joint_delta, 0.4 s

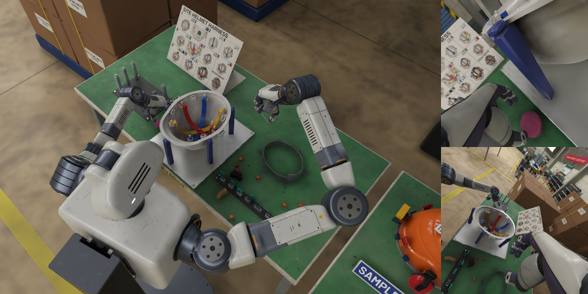R joints 100 47 -75 94 107 -76 -13, 551 -150 1205, 0 0 -100, 45 89 0, 32, tips 15 23 124, 23 70 125, 7 71 125, -10 40 66, -21 39 59. L joints 30 27 -3 65 49 -68 -43, 635 373 796, 0 0 -100, -86 50 0, 60, tips 15 -9 124, 24 -84 125, 6 -85 125, -10 -40 66, -21 -39 60. Torso joints 728. Base. Camera -177 -377 2113, 50 27 -83, 47 -88 0

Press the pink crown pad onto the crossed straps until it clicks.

R500500500499500500500500t500500500i500500500m500500500r500500500l500500500 L450510513570498494529501t500500500m500500501r500500499l500500500 B500500500
